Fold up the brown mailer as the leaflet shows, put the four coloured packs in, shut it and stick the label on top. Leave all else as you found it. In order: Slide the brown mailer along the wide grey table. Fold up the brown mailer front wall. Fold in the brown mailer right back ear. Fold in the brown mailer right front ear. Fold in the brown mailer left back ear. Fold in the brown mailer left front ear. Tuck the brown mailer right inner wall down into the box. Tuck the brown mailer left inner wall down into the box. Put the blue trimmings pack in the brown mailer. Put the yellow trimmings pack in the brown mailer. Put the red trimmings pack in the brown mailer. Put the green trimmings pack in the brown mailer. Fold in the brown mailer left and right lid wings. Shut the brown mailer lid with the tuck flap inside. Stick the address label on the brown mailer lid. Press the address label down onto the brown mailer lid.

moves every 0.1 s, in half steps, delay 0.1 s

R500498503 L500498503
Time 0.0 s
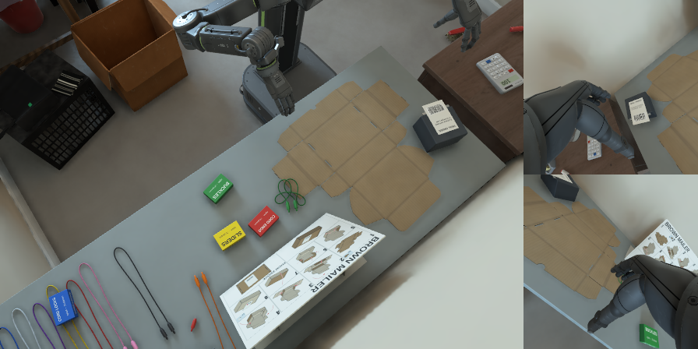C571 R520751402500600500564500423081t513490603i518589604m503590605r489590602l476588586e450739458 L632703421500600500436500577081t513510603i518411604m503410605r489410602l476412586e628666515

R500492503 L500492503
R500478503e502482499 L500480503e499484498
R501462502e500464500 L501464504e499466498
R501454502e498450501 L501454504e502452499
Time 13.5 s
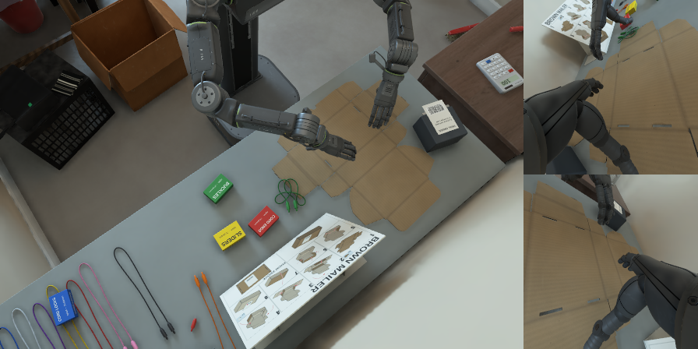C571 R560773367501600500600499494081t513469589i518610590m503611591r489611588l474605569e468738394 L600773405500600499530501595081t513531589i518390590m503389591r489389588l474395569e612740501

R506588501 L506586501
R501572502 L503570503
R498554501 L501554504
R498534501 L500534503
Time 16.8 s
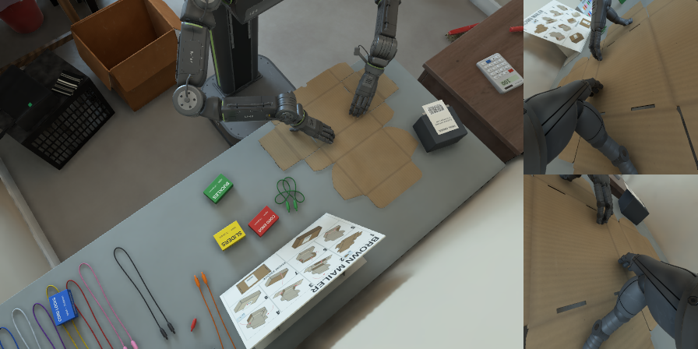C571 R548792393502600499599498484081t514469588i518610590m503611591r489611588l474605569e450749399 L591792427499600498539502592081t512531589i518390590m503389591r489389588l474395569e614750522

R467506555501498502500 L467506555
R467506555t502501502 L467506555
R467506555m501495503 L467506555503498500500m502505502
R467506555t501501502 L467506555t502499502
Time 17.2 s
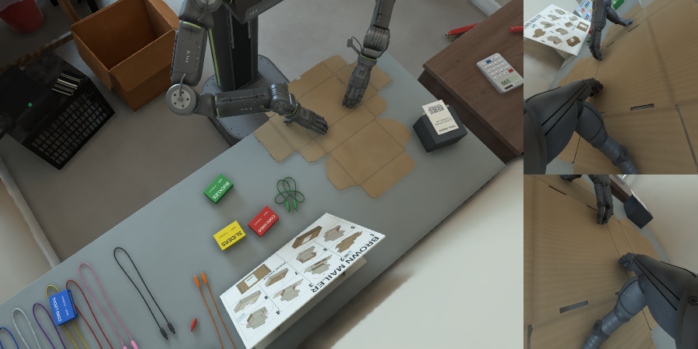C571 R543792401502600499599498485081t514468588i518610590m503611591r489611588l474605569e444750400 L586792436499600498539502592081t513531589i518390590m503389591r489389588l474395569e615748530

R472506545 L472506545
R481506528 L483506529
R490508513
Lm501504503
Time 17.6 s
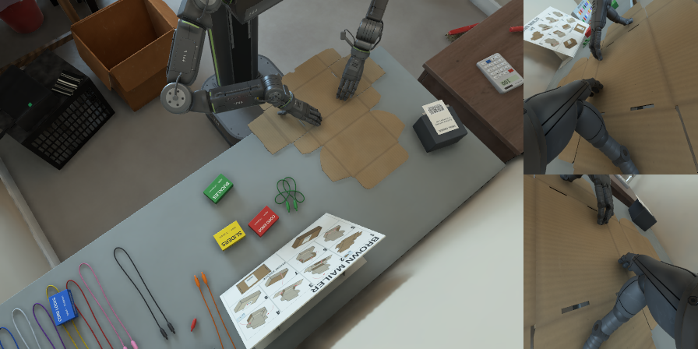C571 R539792408502600499599498485081t513469589i518610590m503611591r489611588l474605569e441750402 L582792443499600498538502592081t513531589i518390590m504390591r489389588l474395569e616748535

L498506504500500500500
Lm501504503
Rm501495502 Lt502499500
R496502501t502501500 L498502501t501499501m501502501r500501501l501501501
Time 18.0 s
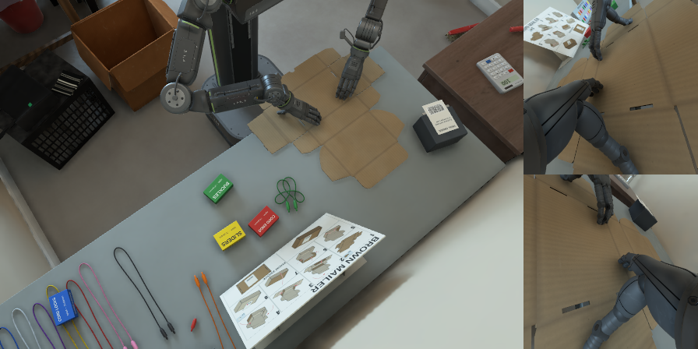C571 R538792409502600500599498485081t513469589i518610590m503611591r489611588l474605569e440750402 L581792443499600498539502592081t513531589i518390590m503390591r489389588l474395569e616748535

R491472489502498499500 L495476497500498500500t500496503i500502502m500501501
R485442469503496495500m502495503 L488450489500494500500t500492506i500505503m500503501r500505504l501504504
R476428435507490489500m500500501 L478442476500488500500t500483511i500510506m500505503l501503504
R467436408510488484500t499499500m500503499 L469456468500482500500t500480511i500511506m500506503r500505504l501503504
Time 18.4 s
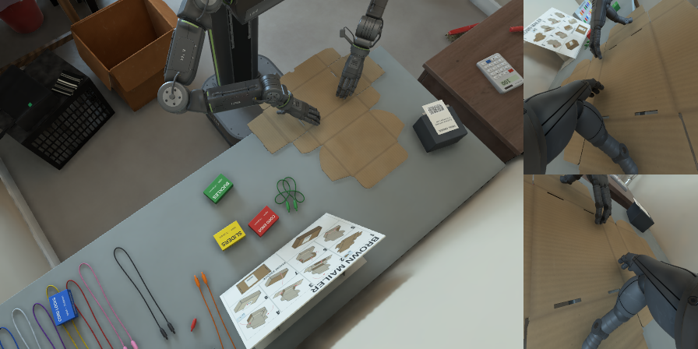C571 R537785404504600501599496487081t515470589i518610590m504607593r489611588l474605569e437746401 L580786442499600498536502593081t513523595i517395593m503393592r489393591l475398573e616747533

R462448389513486482500t498499500m499504498 L465472459500480500500t500505497i500499500m500499501r500503502l500499499
R460452380512486480500 L464480455498478501500t500507497i500499501m500503504r500506504l501503503
R459454379512484480500 L462482453497478500500t500504499i500499501m500507507r500506504l501505505
R460454380512484480500 L462482456497478500500t500499501i500505504m500506505r500505504l501505505
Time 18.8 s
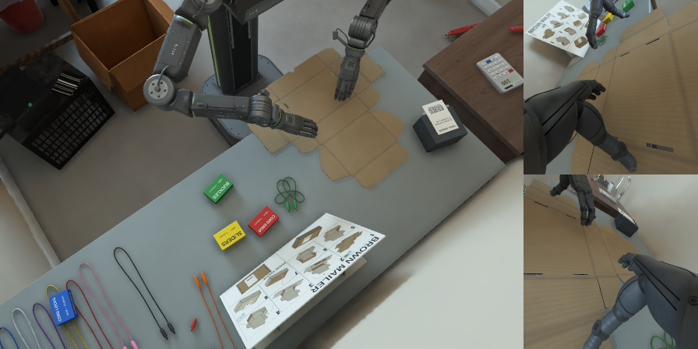C571 R532778387512599509599488494081t513469589i518610590m504610591r489611588l474605569e432740401 L575783435499600498525502597081t513523596i518397595m503395596r489398595l476400576e615749526

R462454382514484479500 L462482456497478500500t500493504i500506504m500505504r500505503l500505504e481512435
R463456384514484479500 L464482455498478501500t500492504i500507504m500506503r500506503l500505504e484500433
R463456384512484480500 L462484453498480501500t500492504i500509505m500506503r500506503l500504503e488488430
R465458390511484481500 L465484456500480500500t500494503i500504503m500506503r500505503l500505503e490480434
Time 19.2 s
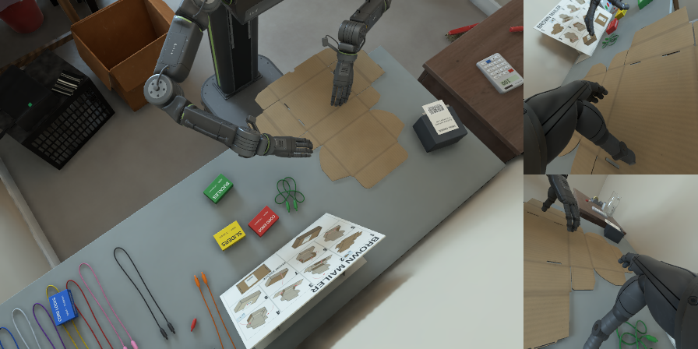C571 R526770367522596519597477502081t513469589i518610590m503610591r489611588l474605569e433739400 L569780427499600498513503599081t512515601i517404600m503404602r490405599l476407582e612751515

R474470423507488487500 L475488472499486498500i500504503m500505503r500504502l500504503e492484452
R487484462 Lt500497501i500501500m500501500r500503502
L496498498t500488503i500506502m500503500
Lt500498500i500503501m500501500
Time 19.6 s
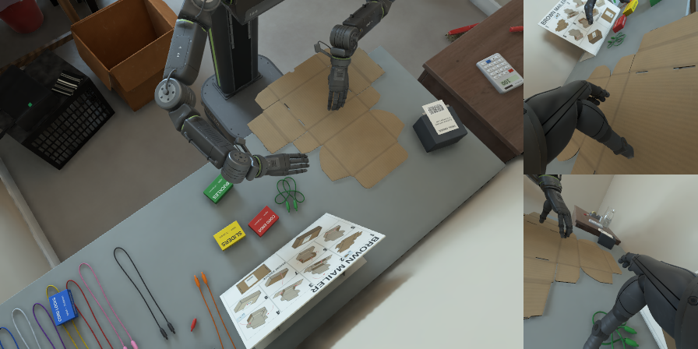C571 R522766354528593525595469507081t513469589i518610590m503610591r489611588l474605569e442739397 L565778422500600497505503600081t512508604i517411604m504409604r490410602l476411585e611749506

Lt500494501i500504501m500503501
Lt500490502i500504501m500504501
Lt500506499i501496499m500500501
hold
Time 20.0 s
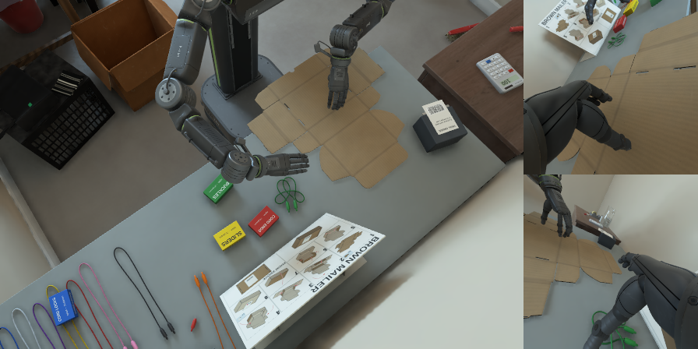C571 R522766354528593525595469507081t513469589i518610590m503610591r489611588l474605569e442739396 L565778422500600497505503600073t512501606i517419607m504412605r490410602l476412585e611749506

R501498504
hold
hold
hold
B495500500
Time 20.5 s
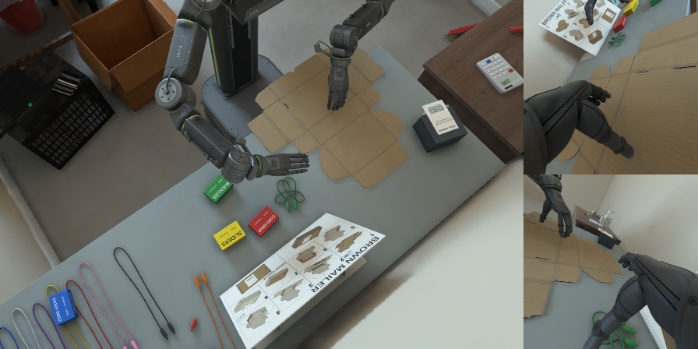C571 R522766354528593524595469507081t513469589i518610590m503610591r489611588l474605569e442739396 L565778422500600497505503600081t512511603i518411604m504410605r490410602l476412585e611749506

B483499500
B469498500
B461498501
B463499501
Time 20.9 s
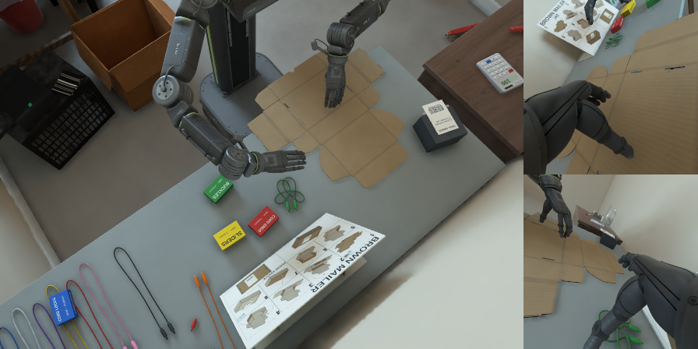C571 R517766361528593525595470507081t513469589i518610590m503610591r489611588l474605569e434739405 L559778428500600497505503600081t512511603i518411604m504410605r490410602l476412585e604749515

B477499500
hold
R511508491
hold
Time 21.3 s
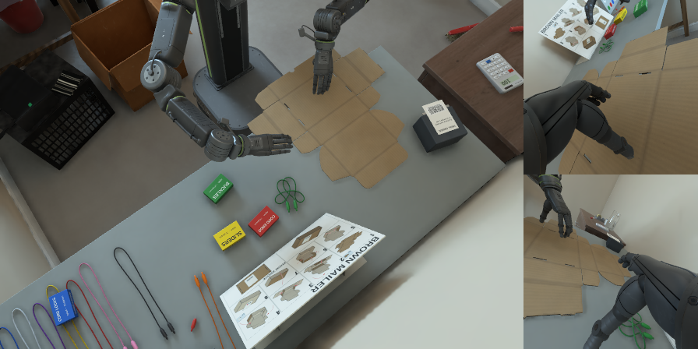C571 R511765369528593524595469507081t513469589i518610590m503610591r489611588l474605569e431739410 L553778436500600497505503600081t512511603i518411604m504410605r490410602l476412585e600749520

hold
hold
hold
hold
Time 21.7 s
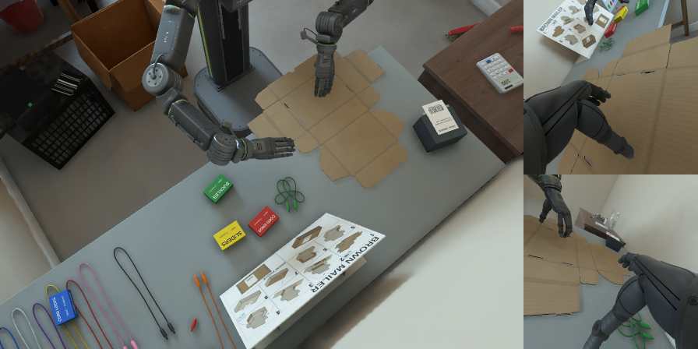C571 R512766368528593524595469507081t513469589i518610590m503610591r489611588l474605569e431739409 L554778435500600497505503600081t512511603i518411604m504410605r490410602l476412585e600749519

hold
hold
hold
R498496501 L498526501
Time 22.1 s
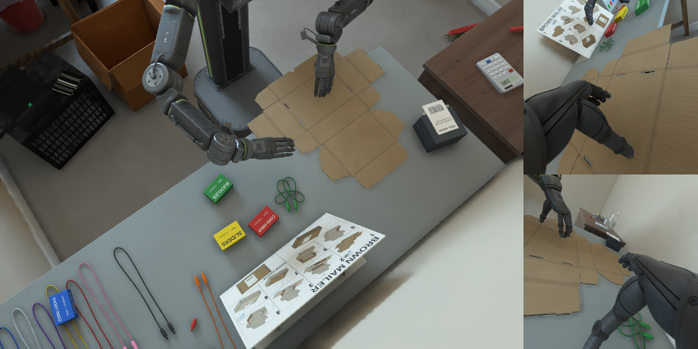C571 R512766367528593525595469507081t513469589i518610590m503610591r489611588l474605569e431739409 L554778435500600497505503600081t512511603i518411604m504410605r490410602l476412585e600749519

R499498498 L497554497
R499498498 L497568497
L498560501
L500538503
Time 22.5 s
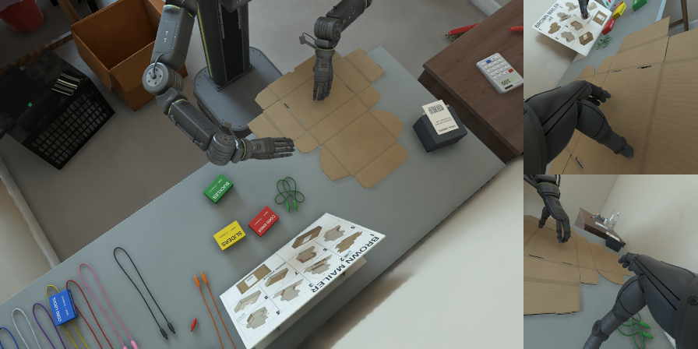C571 R512766367528593525595470507081t513469589i518610590m503610591r489611588l474605569e431739409 L554785434500600497505503600081t512511603i518411604m504410605r490410602l476412585e599752520

hold
hold
hold
Lm500501501
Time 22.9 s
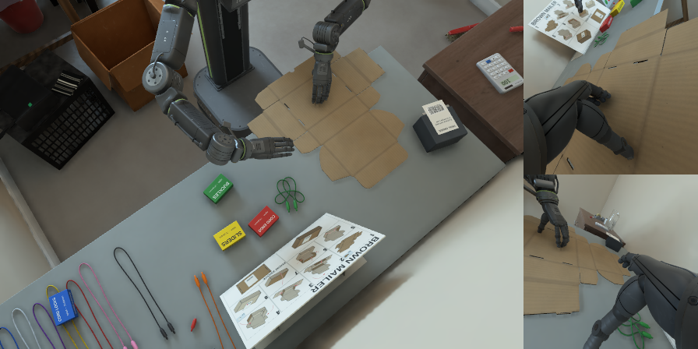C571 R511766367528593524595469507081t513469589i518610590m503610591r489611588l474605569e432739409 L554789434500600496505504600081t512511603i518411604m503410605r490410602l476412585e598754521

Lt501499501
hold
Lt501498501
Rt513509506i501502499m500502500
Rt541534508i502506496m500504500r499502499
Rt555563498i504506495m500512498r498506498l497499501
